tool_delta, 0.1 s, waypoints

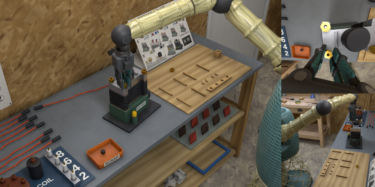R -83 953 1296, 0 100 0, 87 0 49, 22. Camera 1197, -1 62 79, 100 1 0

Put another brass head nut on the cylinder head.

R501500503499501579478
